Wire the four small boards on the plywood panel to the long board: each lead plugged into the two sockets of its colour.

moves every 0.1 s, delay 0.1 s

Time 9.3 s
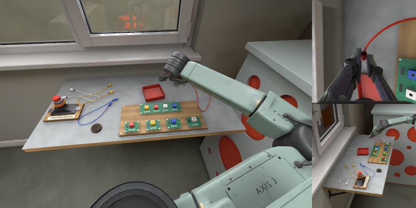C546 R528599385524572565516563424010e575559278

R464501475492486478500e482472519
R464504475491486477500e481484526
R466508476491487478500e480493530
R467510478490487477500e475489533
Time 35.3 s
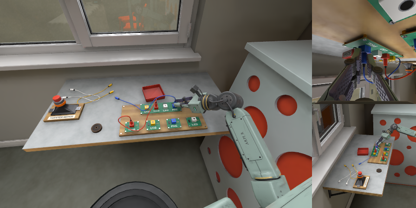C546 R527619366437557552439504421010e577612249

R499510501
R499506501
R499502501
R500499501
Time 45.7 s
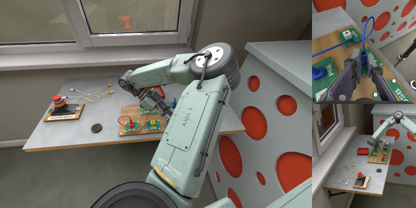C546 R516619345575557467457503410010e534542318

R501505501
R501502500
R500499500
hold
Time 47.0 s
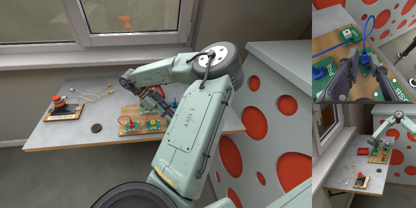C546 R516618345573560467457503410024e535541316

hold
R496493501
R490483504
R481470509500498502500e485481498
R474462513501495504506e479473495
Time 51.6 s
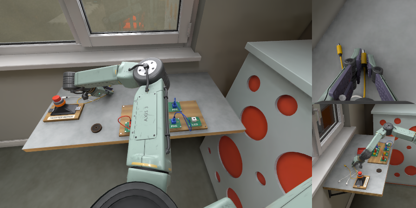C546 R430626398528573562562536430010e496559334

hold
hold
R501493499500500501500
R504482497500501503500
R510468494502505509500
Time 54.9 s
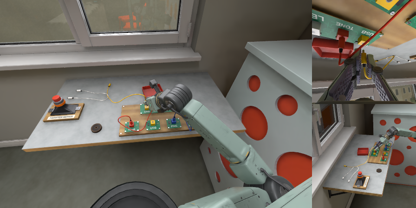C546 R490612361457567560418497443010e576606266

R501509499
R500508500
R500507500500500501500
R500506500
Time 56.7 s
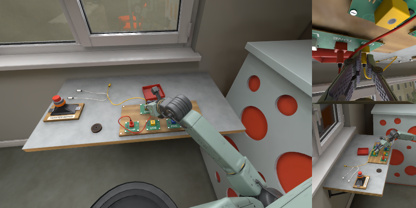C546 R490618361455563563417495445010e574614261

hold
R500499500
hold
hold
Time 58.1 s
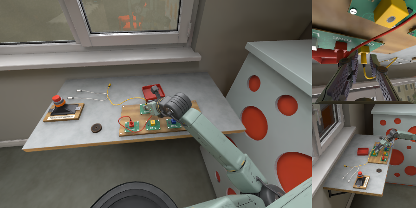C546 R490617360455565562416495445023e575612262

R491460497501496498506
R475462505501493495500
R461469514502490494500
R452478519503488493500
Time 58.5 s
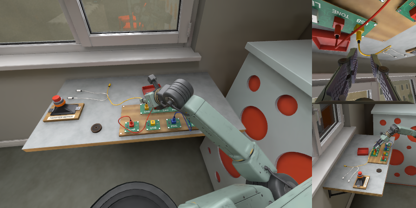C546 R486602359455566560420499441029e577601271

R450483521503489494500
R448488522503489494500
R447492523503489494500
R447496523503489495500
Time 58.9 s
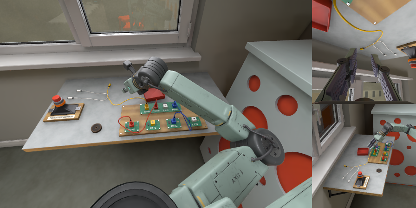C546 R465595368452569554431508428029e568587295

R446498523504489495500
R446502523504489495500
R446505523504489495500
R447508524504489495500
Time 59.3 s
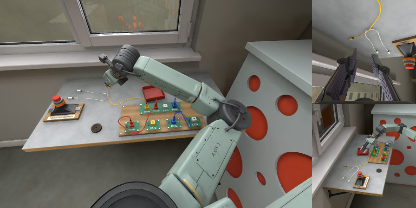C546 R442593377449570549444516419029e552580314

R448511524504489496500
R448514523504489496500
R449516523504489496500
R451520523504488496500
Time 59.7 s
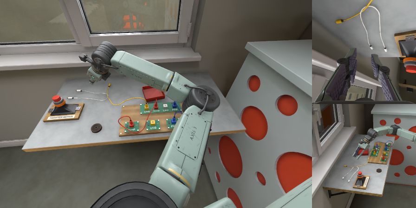C546 R419597387446572544460524411029e533577326

R452523523504488496500
R455527521505489496500
R458528519505489497500
R467528516504490497500
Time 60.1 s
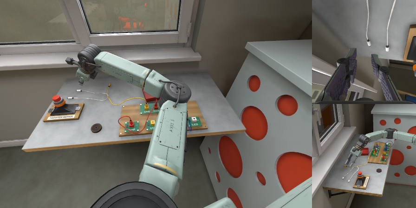C546 R399605396443573538478530407029e513579334

R476526513504491498500
R487520508503494499500
R494515505
R498508502
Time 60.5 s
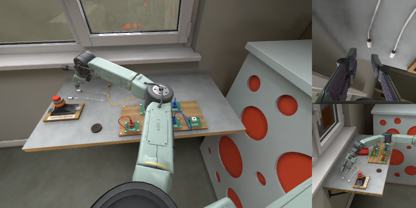C546 R387615401441573534491535407029e501583335

R500503501501500500500
hold
hold
hold
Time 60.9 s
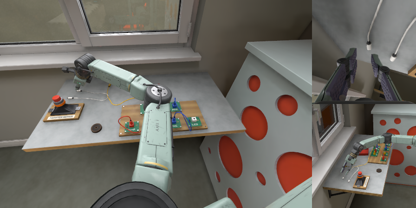C546 R386617401441573534491536407029e500584335

R498508501500494499500
R495516501499489499492
R494520501499490500500
R494519501500494500490
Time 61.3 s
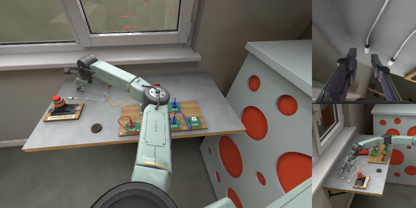C546 R385621402438574527501535406028e498586335

R496513501500497500500
R497509500
hold
R499503500
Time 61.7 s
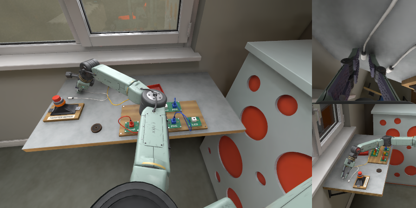C546 R384626402437574525505535407019e496590335

R499503501500500499481
hold
R500503501
hold
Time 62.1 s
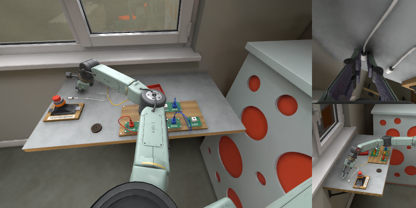C546 R384626402438574524505535407011e495590335

hold
hold
hold
hold
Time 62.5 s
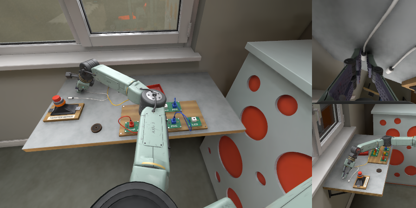C546 R383626402437574525505535407011e495590335

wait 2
R503493499
R508483498502500499500
R518470495507496497500
R528463491512492494500
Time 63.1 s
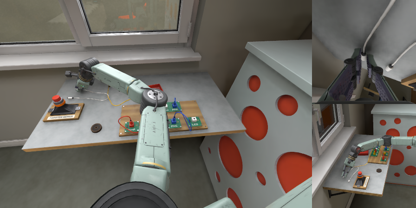C546 R385623402438574526505536407010e497588335

R537461488514490492500
R542463486515489491500
R545468486515488491500e543484490
R548471486515488490500
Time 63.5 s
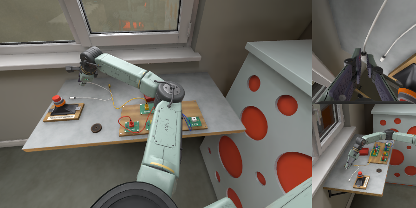C546 R399608397442574533521553418010e513579334

R550473485515489490500
R552477484515489489500
R552480484515489489500
R553482484514488488500
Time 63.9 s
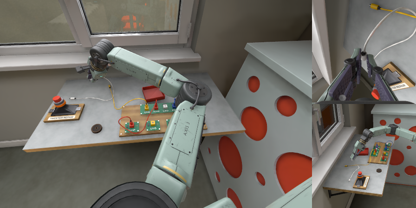C546 R420598391446574541541565436010e531574327

R554485484514488488500
R554488484514489488500
R556492483514489487500
R554494483514489487500
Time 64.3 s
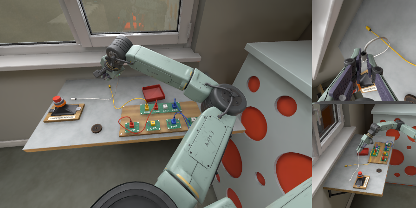C546 R443591384452573548561568459010e550570315

R556497483514489486500
R556500483514489486500e535508456
R555503483513489485500
R554506483513489485500
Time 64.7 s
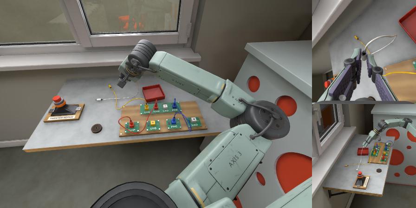C546 R466589377457571556578560484010e566570297

R553509484513489484500
R553513484513489484500
R549517485513489484500
R548521485513489483500
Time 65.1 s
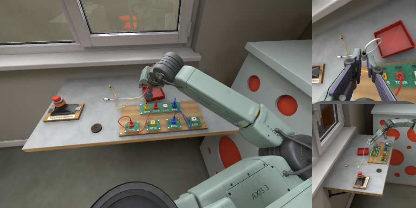C546 R488592370463568563590542507010e578576276

R543524487513490483500
R540527488512490483500
R530526490510492485500
R521524493508494488500
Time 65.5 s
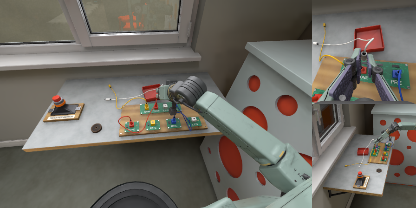C546 R507602364469563571595516528010e582585254

R511519496505496492500
R505513498502498496500
hold
hold
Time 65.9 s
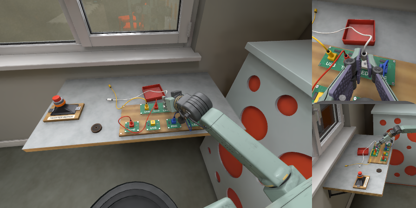C546 R513611362472561574594501534010e582590245

R500500500
hold
hold
R501506500500499499500
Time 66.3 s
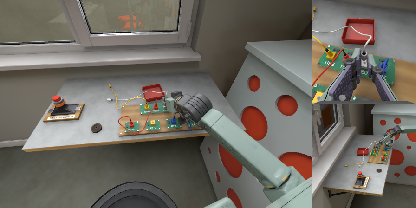C546 R513611362472561574594501534010e582590245

R501512500500498498500
R501512501501498498500
R501509501
R501507500500500500500
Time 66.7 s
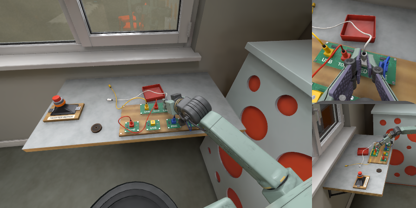C546 R513615362472561574593499537010e582592244

R500506500
R500506500
R500507500e498508501
R500508500e498512500
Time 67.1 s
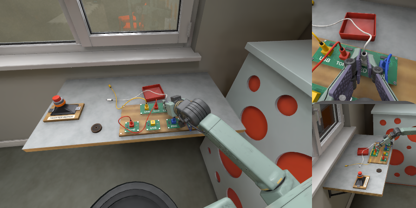C546 R513617363472561574593499537010e582594244

R500509500e497515501
R500509500e496517502
R501509500e496516501
R501510500
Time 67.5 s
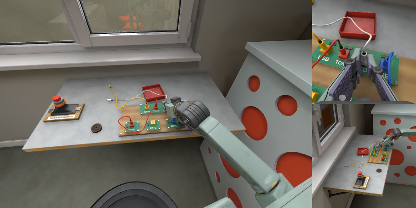C546 R513619363472560575593499537010e581600244

hold
hold
R500507500
R500505500
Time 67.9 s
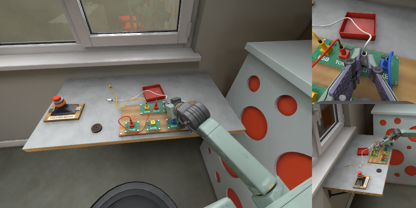C546 R513619363471559575593499537010e580602243

R500502500
R500500500
hold
hold
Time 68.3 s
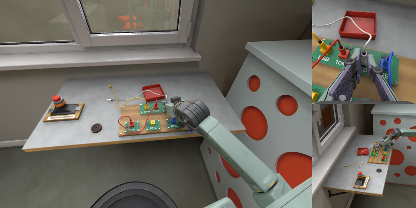C546 R513618363472561574593499537010e580601244

R501501499499500500513
R501502499
hold
hold
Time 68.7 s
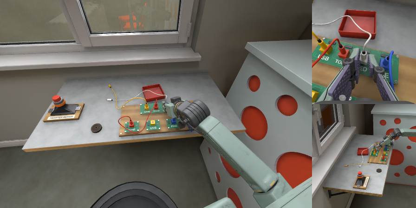C546 R513619362472561574593499537019e580600244

hold
hold
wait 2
Re498508501
Re495517502
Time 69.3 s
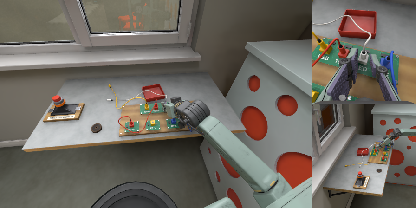C546 R513619362472562573593499536024e580600244

Re493523503
Re492524503
R501496498
R502488493e500501496
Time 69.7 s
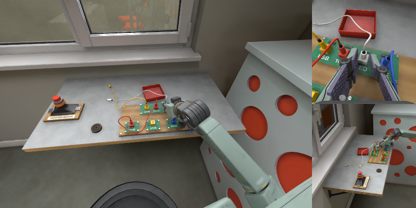C546 R513619362471562573593499537024e578609245

R502475490500502501500
R499463489499504504506
R491458494496508508500
R482462503493513513500
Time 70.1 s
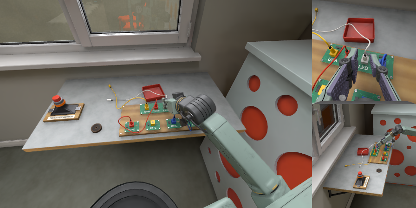C546 R514607358473561574595503532026e579605245

R475467511492517517500
R472470515492519519500
R471475516492519518500
R468478517492519519500
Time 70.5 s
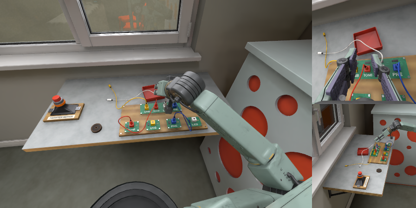C546 R503593363476564573595529507030e580594262

R467482518493519519500
R466484519493520519500
R465488520493520518500
R465491520493520518500
